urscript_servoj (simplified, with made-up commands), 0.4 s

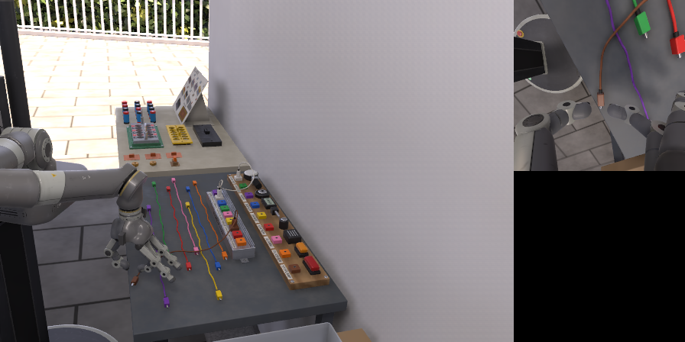R joints 78 79 80 141 115 -89 -91, 391 -46 45, 0 0 -100, 100 0 0, 24, tips 0 -25 158, 30 125 157, 0 23 160, -30 125 157. Torso joints 771. Base. Camera 910 -1108 863, -15 91 -39, 98 19 6
servoj([1.3614, 1.3826, 1.3910, 2.4609, 2.0074, -1.5553, -1.5956])
rq_move(214)
set_thumb([0.000, -0.025, 0.158])
set_index([0.030, 0.125, 0.157])
set_middle([0.000, 0.023, 0.160])
set_ring([-0.030, 0.125, 0.157])
set_torso([0.771])
set_base([0.000, 0.000, 0.0000])

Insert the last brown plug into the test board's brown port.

servoj([1.3189, 1.4450, 1.3167, 2.4367, 1.9159, -1.5648, -1.6402])
set_middle([0.000, 0.023, 0.159])
set_ring([-0.030, 0.124, 0.157])
set_base([0.000, 0.000, 0.0001])
